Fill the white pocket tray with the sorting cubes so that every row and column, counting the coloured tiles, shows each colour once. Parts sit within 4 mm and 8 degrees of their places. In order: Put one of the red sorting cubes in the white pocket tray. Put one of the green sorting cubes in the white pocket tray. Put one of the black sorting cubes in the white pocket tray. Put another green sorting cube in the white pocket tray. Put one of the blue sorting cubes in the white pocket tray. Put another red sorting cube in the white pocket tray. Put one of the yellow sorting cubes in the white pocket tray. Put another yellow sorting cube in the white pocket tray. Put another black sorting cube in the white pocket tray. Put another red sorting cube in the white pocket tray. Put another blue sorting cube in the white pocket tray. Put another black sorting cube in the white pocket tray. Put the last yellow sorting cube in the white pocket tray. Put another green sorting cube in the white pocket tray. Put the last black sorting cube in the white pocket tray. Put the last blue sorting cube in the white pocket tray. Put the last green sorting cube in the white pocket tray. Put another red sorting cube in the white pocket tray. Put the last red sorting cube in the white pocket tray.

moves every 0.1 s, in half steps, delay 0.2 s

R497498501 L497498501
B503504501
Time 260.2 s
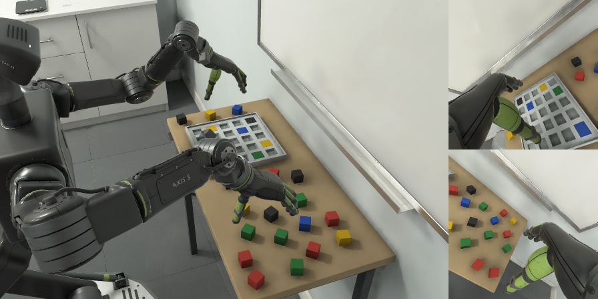C538 R517672416499600500594501535096t515488623i521606624m504606625r487607622l472604602e443614351 L498670539499600500406499465096t515512623i521394624m504394625r487393622l472396602e426672557

B510513503
B519525506
B527536508
B532542510
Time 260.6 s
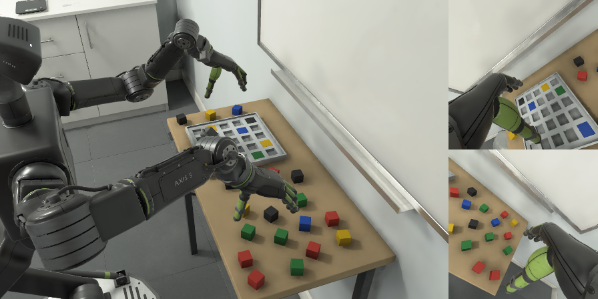C538 R519672422499600501594500535096t515488623i521606624m504606625r487607622l472604602e446614359 L498669545499600500407499464096t515512623i521394624m504394625r487393622l472396602e427672564

B534545510
B532542510
B527536508
R495496491 B519526506
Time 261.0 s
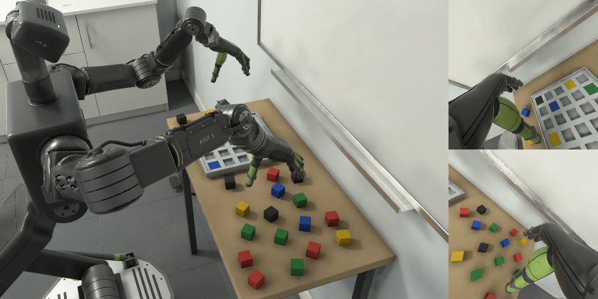C538 R527673451499600500592501538096t515488623i521606624m504606625r487607622l472604602e455614383 L503670574499600499408499461096t515512623i521394624m504394625r487393622l472396602e430672588

B510513503
hold
hold
hold
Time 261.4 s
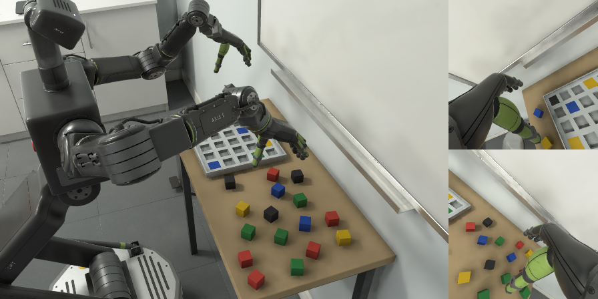C538 R529672461499600500592501539096t515488623i521606624m504606625r487607622l472604602e458614392 L504670584499600499408499460096t515512623i521394624m504394625r487393622l472396602e432672597

hold
hold
hold
hold
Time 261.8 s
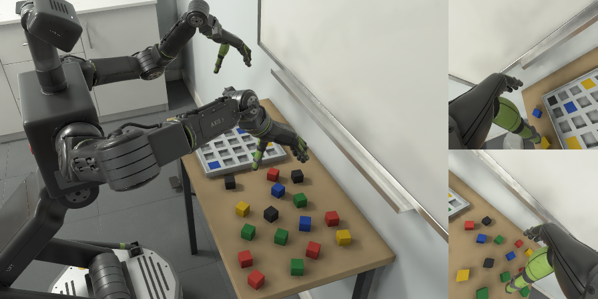C538 R529673460499600500592501539096t515488623i521606624m504606625r487607622l472604602e458614392 L504670582499600500408499460096t515512623i521394624m504394625r487393622l472396602e431672597

hold
hold
Le491482516
Le480464533
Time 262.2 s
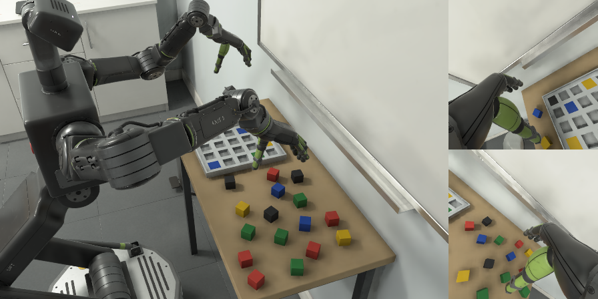C538 R529672460499600500592501539096t515488623i521606624m504606625r487607622l472604602e458614392 L504670582499600500408499460096t515512623i521394624m504394625r487393622l472396602e432672597

Le477456536
Le476454533
L497498501e475452531
Le479452524
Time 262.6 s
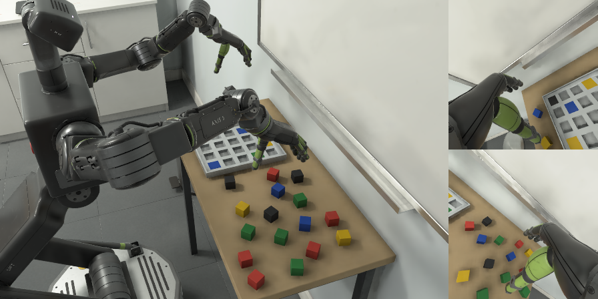C538 R529672460499600500592501539096t515488623i521606624m504606625r487607622l472604602e458614392 L504670583499600500408499460096t515512623i521394624m504394625r487393622l472396602e427664604

Le478450523
Le481462514
hold
L497500501
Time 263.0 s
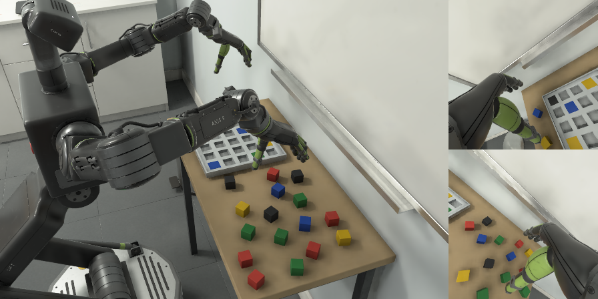C538 R529672460499600500592501539096t515488623i521606624m504606625r487607622l472604602e458614392 L504670583499600500408499460096t515512623i521394624m504394625r487393622l472396602e422654609

hold
hold
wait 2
Li501500500r500511501l500502501
Li502500500m501500500r500542494l502524507
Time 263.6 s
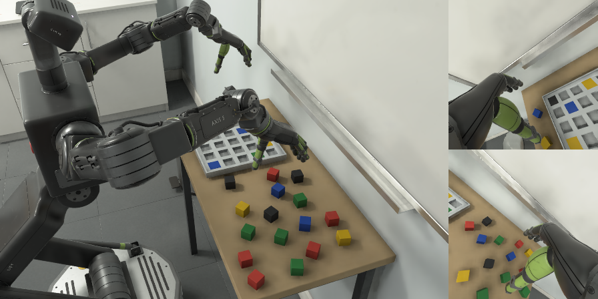C538 R529673460499600500592501539096t515488623i521606624m504606625r487607622l472604602e458614392 L504670583499600500408499460096t515512623i521394624m504394625r487393622l472396602e422654609

Li502500500m502500500r502563467l506554496
Lr503551448l507561468
Ll505539455
Ll501511465
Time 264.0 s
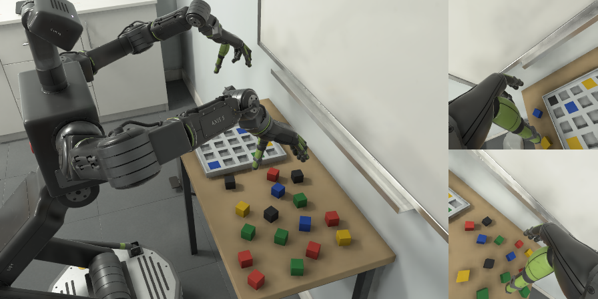C538 R529672460499600500592501539096t515488623i521606624m504606625r487607622l472604602e458614392 L504670583499600500408499460096t515512623i523394624m506394625r489457591l477450598e422654609

Ll500499484
Lt500499500i501501500m500501500r500499495l500499494
L500504489500504500500t500488501i501515501m500512500
L507512473500512500500i500515501
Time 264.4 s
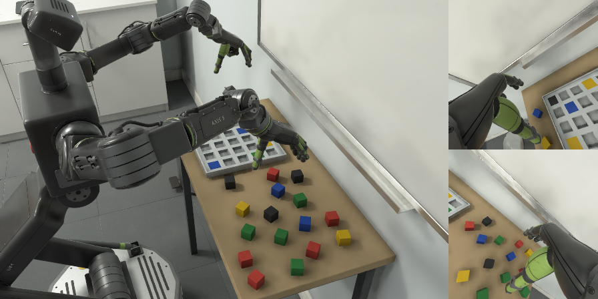C538 R529672460499600500592501539096t515488623i521606624m504606625r487607622l472604602e458614392 L504670583499600500408499460096t515512623i523395624m506394625r490460569l478461561e422654609

L514524454500520500500t500486501i500513500m500512500
L520532439500524500500t500488500i500512500m500512500
L525536428500524500500t500487500i500512500m500512500e528514475
L528540421498524499500t500488500i500512500m500512500
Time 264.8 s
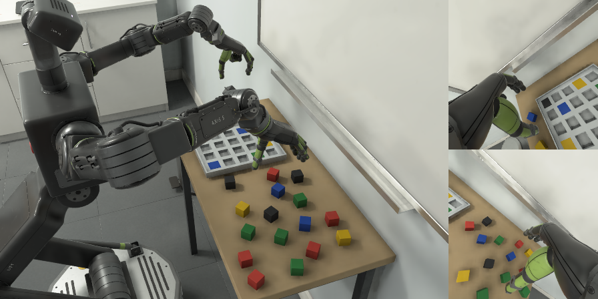C538 R529672460499600500592501539096t515488623i521606624m504606625r487607622l472604602e458614392 L507675574499600500404499472070t515496624i524413625m506409625r490460566l478461560e426656606

R497496501 L530542417499526497500t500490500i500505500m500511500
L530544417501526498500t500497500i500504500m500505500
L528544416500526500500t500498500m500504500
L528544416498526499500t500501500i500501500m500501500l500500499
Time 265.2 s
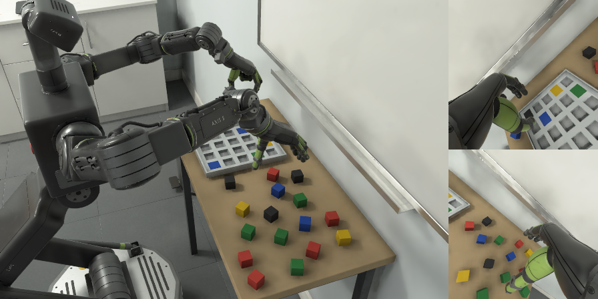C538 R529672460499600500592501539096t515488623i521606624m504606625r487607622l472604602e458614392 L514685556499600500400499491045t515483624i524424625m506423625r490460566l478461560e433661598

L528544416499524497500t500494499i500503499m500504499r500500498
L529542419499524497500t500499500i500501500m501500500r500500499e532516448
L530542417500526500500t500494499i500503499m500503499e529514445
L528544416500526500500t500501500i500499500m500499500r500500501e529516439
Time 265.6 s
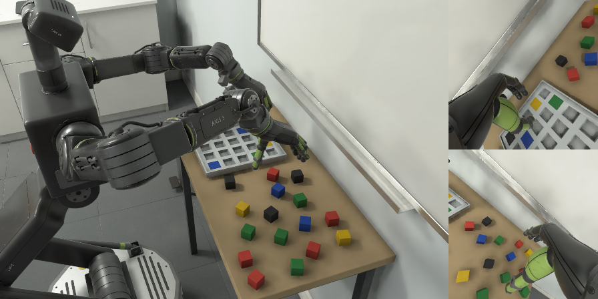C538 R529672460499600500592501539096t515488623i521606624m504606625r487607622l472604602e458614392 L521695537499600500400499510040t515481624i524427625m506426625r490460565l478461559e440665587

L527546418499524497500e525520439
L528546421499524497500t500502501i500498501e524512436
L526546426501526498500e523498438
L521542433501526498500e518488445
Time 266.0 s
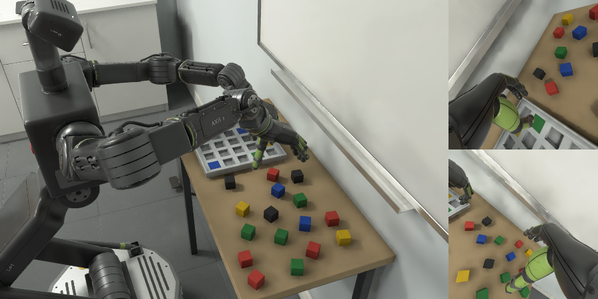C538 R529672460499600500592501539096t515488623i521606624m504606625r487607622l472604602e458614392 L528705519499600500404499529041t515481624i524426625m506425625r490460566l478461559e446668574

L517538448499522497500e514488454
L512532466498516499500e508492464
L507520483498508499500e505498476
Le501498492
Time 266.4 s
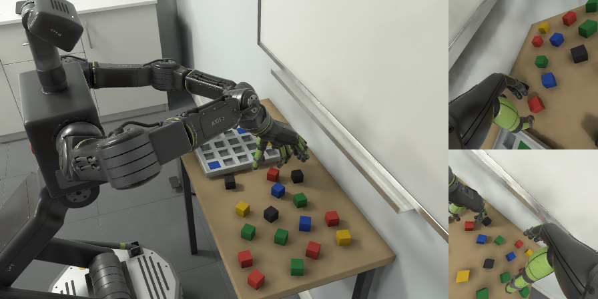C538 R529672460499600500592501539096t515488623i521606624m504606625r487607622l472604602e458614392 L532714507499600500410499544041t515481625i524425626m506425625r490460566l478461559e450666563

hold
hold
L497498501
hold
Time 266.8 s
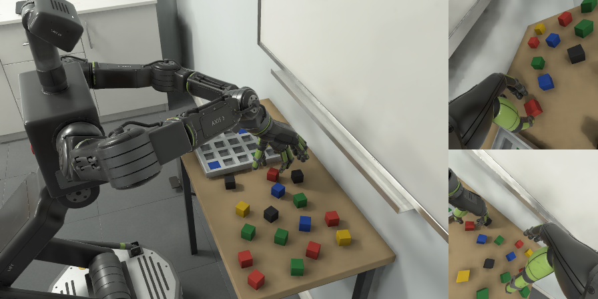C538 R529672460499600500592501539096t515488623i521606624m504606625r487607622l472604602e458614392 L533715506499600500411500545041t515481625i524425626m506425625r490460566l478461559e450666562

hold
L495496502
hold
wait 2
L500504500
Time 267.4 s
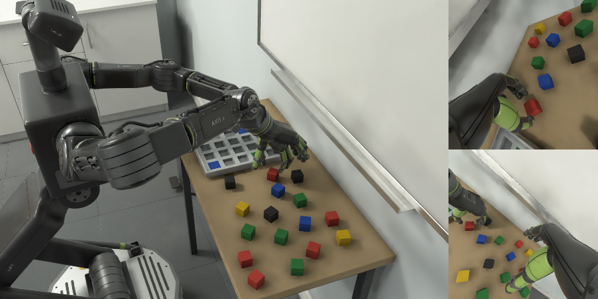C538 R529672460499600500592501539096t515488623i521606624m504606625r487607622l472604602e458614392 L533715507499600500411500545041t515481625i524425626m506425625r490460566l478461559e450666563

L502514501
L500524500
L499526502
L497516501
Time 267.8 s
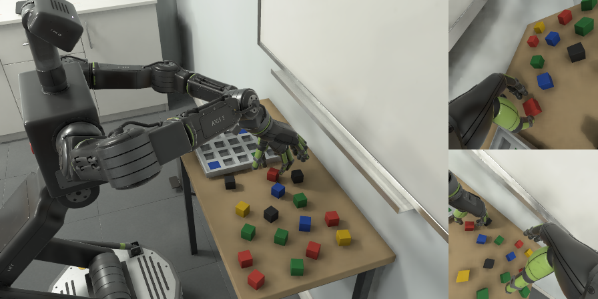C538 R529672460499600500592501539096t515488623i521606624m504606625r487607622l472604602e458614392 L533718507499600500411500545041t515481625i524425626m506425625r490460566l478461559e450668562

hold
hold
hold
hold
hold
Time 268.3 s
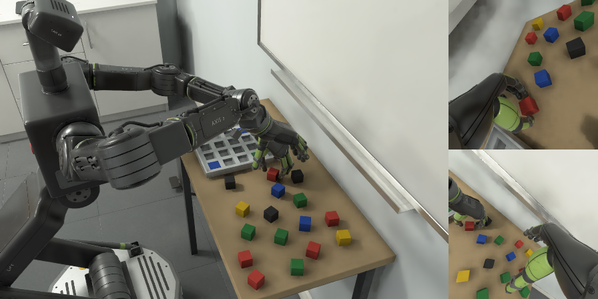C538 R529672460499600500592501539096t515488623i521606624m504606625r487607622l472604602e458614392 L533721507499600500411500545041t515481625i524425626m506425625r490460566l478461559e450669562

L497496503
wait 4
Ri501500500r500492501l500499501
Ri502500500m501500500r500462496l502480507
Rm502500500r502437471l505448498
Ri502500500m502500500r502447450l507438471
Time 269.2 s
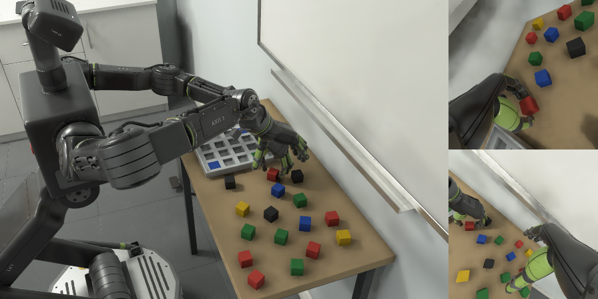C538 R529672460499600500592501539096t515488623i522605624m504606625r487601622l472603603e458614392 L533721507499600500411500545041t515481625i524425626m506425625r490460566l478461559e449669562

Rr502474452l505459452
Rr501496473l502486462
Rl500500483
hold
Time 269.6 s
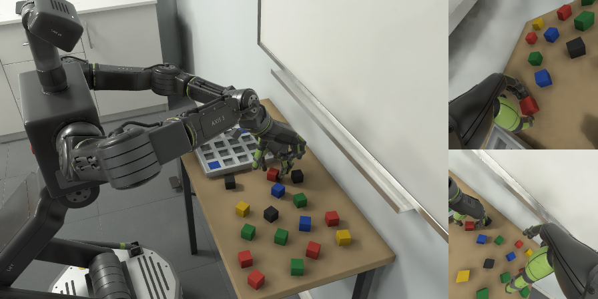C538 R529672460499600500592501539096t515488623i524605624m506606625r489540572l479538569e458614392 L533721507499600500411500545041t515481625i524425626m506425625r490460566l478461559e449669562

R499502497t500511501i500485501m500488500r500500499l501501498 Lt500488500i500511500m500511501
R500508489t500512501r500500499 L497498501
R501516481500498500500t500514501i500488500m500488500 L497500501t500494500i500506500m500507500
R502522473t500512500i500489500m500488500l500500499 Lt500497499i500502499
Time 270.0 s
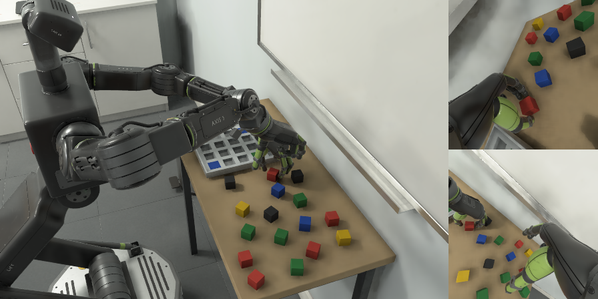C538 R530673459499600500592501539090t515494624i524596626m506600625r490540567l479539561e458615391 L533721507499600500411500545031t515476625i524431626m506430626r490460566l478461559e449669562

R505526467500496500500t500513500i500488500m500488500 Lt501489497i499505499m500504498r500500499l501500499
R504528463t500512500i500488500m500488500 Lt502482495i499509498m500508497r500500497l501500497
R504530463t500511500i500495500m500489500 Lt502477493i498511497m500510496
R504532463498498499500t500503500i500496500m500495500 Lm500511496r500500497
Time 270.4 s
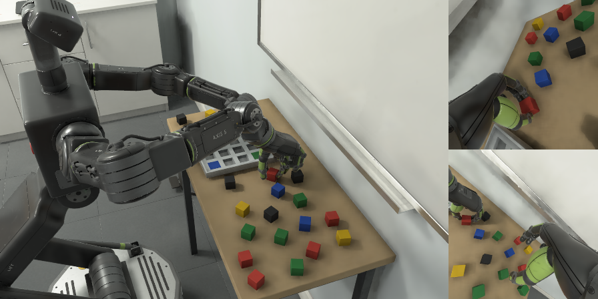C538 R531679453499600500591501541058t515510624i524581626m506585625r490540566l479539560e457621386 L533721507499600500411500545026t515474625i524433626m506433626r490460565l479461559e449669562

R507532462499496497500t500502500m500495500 L497488503t502477493i498512496r500500497l501499497
R507532462t500499500i500499500m500499500 L495472507
R505532461500498500500t500506499i500497499m500496499r500500499l500500499 L489458517500494500500t502478493r500500497
R505530461t500503500i500499500m500499500r500500499l501500500 L476452531500484500500i499511497r500500497l500500498
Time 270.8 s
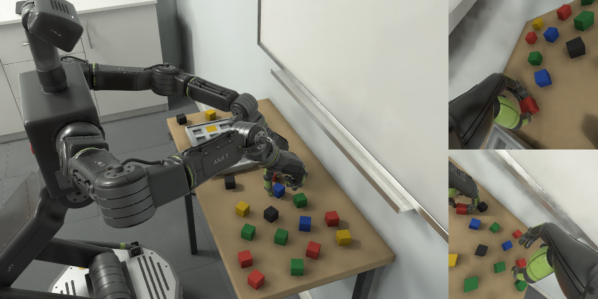C538 R533686445500600500590500543045t515516625i524576626m506576625r490540566l479539560e455630381 L533720507499600500411500545025t515473625i523434625m507433625r490460561l479461555e449668563

R504532463500498500500t500506499i500496499m500497499 L465454548500474500500
R504532463500496500500t500499500i500501500m500501500r500500501l500500501 L458462561500470500500
R504532463t500499500 L455472568500468500500r499499498l500499499e477478566
R505532461498498499500e491578485 L452484569499466502500e472482564
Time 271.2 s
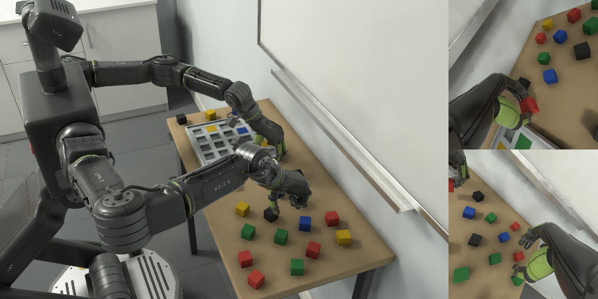C538 R534694436499600501589500545038t515521624i524573625m506573625r490540565l479539559e453641377 L528710515500600500405500532025t515473624i524434625m507433625r491460558l479460553e446663576

R505532461498498499500e491612490 L452492571499466502500e469492561
R504532463500498500500 L452496571500468500500t502479493m499510496r500499499l500499499e469496554
R503534467500496500500 L451500573502468501500e465500553
R502536462 L450502575501466503500e465500548
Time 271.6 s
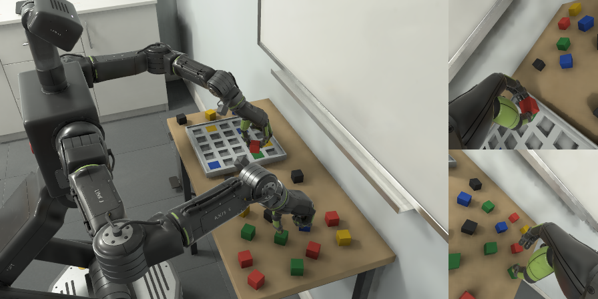C538 R536701428499600501588500547041t515519624i524575625m506575625r490540566l478539560e452662375 L518707530500600499400500507025t515473624i524434625m507433625r490459557l479459552e439661590

R504532465498498499500 L452506569499466502500r500498499e468500541
R503530471498498499500 L458510561499466502500t503478493
R503526477 L467512549499472502500
R502520484500498500500 L477516536502480501500
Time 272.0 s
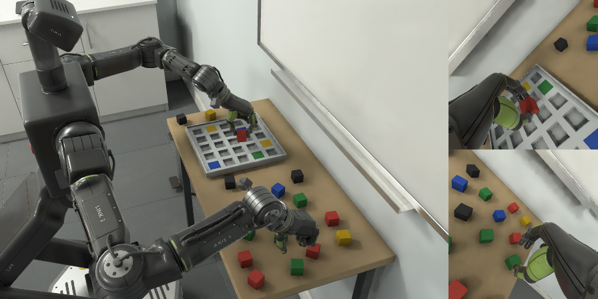C538 R537709420499600500588500548041t515519624i524575625m506575625r490540566l478539560e449671375 L508708545500600499402500482025t515473624i524434625m506433625r490458556l478459551e431661600

R499512491 L485514522502488501500
R499504497 L492506510500494500500
hold
hold
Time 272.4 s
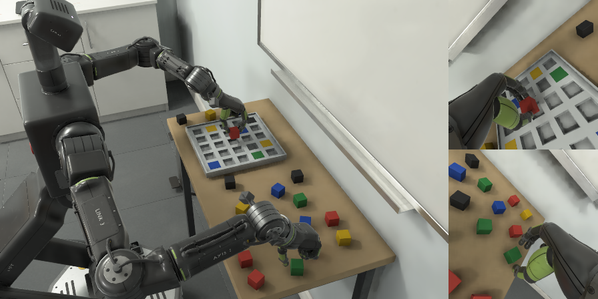C538 R538714417499600501587501549041t515519624i524575625m506575625r490540566l478539560e449673376 L503712552500600500405500469025t515473624i524434625m506433625r490457556l478459551e429663602

hold
hold
R497496501
R495492502
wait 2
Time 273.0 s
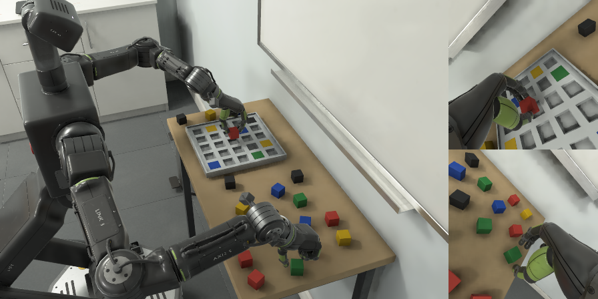C538 R538714417499600500587501549041t515519624i524575625m506575625r490540566l478539560e449673376 L503712551500600500405500469025t515473624i524434625m506433625r490457556l478459551e429663602

hold
Re501508503
Re503528510
Re504544517
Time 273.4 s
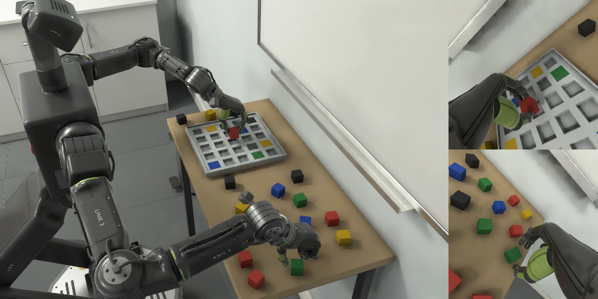C538 R537713417499600500587501549041t515519624i524575625m506575625r490540566l478539560e449674376 L503712551500600500405500469025t515473624i524434625m506433625r490457556l478458551e429663602

Re505548519
hold
Re501516507
hold
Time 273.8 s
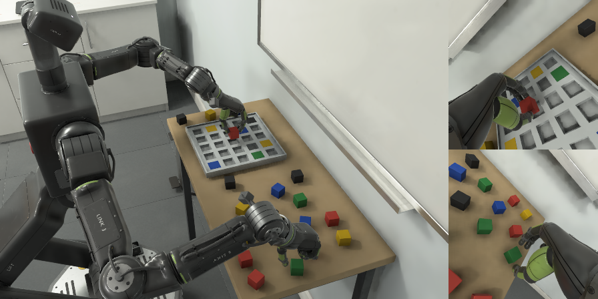C538 R537713417499600501587500549041t515519624i524575625m506575625r490540566l478539560e449682379 L503712551500600500405500469025t515473624i524434625m506433625r490457556l478459551e429663602

hold
R500496500500502500500 L497500501
R499496502500512500500 L497514501
R499498502500524500500 L496530500498498499500
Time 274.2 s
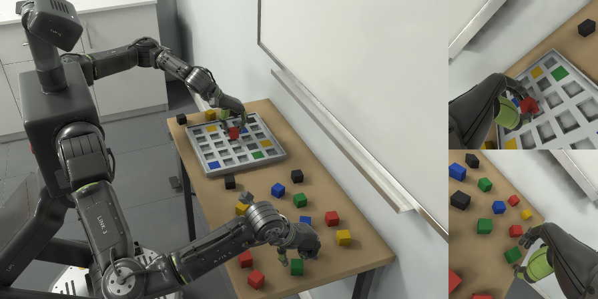C538 R537713417499600500587501549041t515519624i524575625m506575625r490540566l478539560e449683379 L503712551500600500405500469025t515473624i524434625m506433625r490457556l478459551e429663602

R500498504498528499500 L496532500
R500500504498530499500 L497524503
R501500503500530500500 L499514502
R500504504500530500500 L497504501
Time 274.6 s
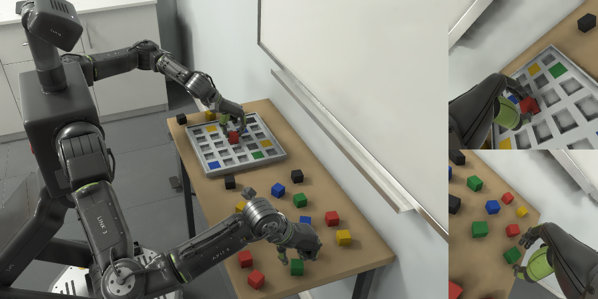C538 R538713418499600500594501534041t515519624i524575625m506575625r490540566l478539560e449683379 L503717551500600499405500468025t515473624i524434625m506433625r490457556l478459551e428667602

R501504503500530500500
R499504502500528500500
R501504503498528499500
R500506504498528499500
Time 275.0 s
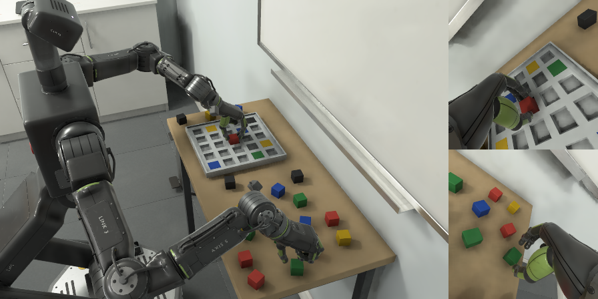C538 R539715418499600500599501512041t515519624i524575625m506575625r490540566l478539560e450684380 L503719551500600499405500468025t515473624i524434625m506433625r490457556l478459551e428667602

R500506504501520498500
R499510502500512500500
R497518501
R498524499
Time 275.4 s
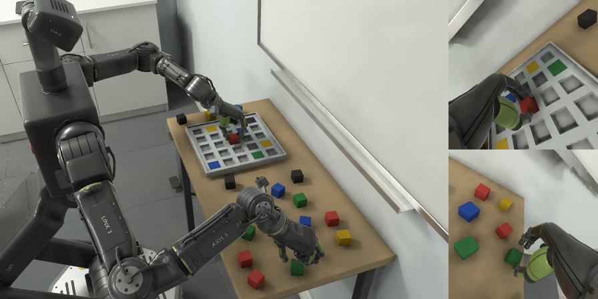C538 R539717419499600500600501494041t515519624i524575625m506575625r490540566l478539560e451686382 L503719551500600499405500468025t515473624i524434625m506433625r490457556l478459551e428667602

R498518499
hold
hold
hold
